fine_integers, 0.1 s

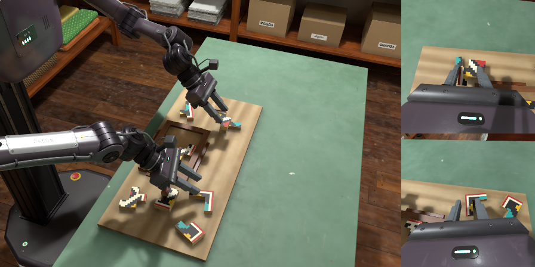R 628 -129 885, 75 18 -63, 24 -97 0, 33. L 617 137 905, 67 -1 -74, -2 -100 0, 43. Base. Camera 829 -714 1668, -22 68 -70, 95 32 2
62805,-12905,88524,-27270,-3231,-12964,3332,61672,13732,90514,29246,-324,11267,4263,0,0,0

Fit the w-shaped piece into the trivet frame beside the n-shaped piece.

62800,-12901,88527,-27268,-3230,-12964,3332,60759,11950,90587,28085,-4141,10826,3668,5,-9,2
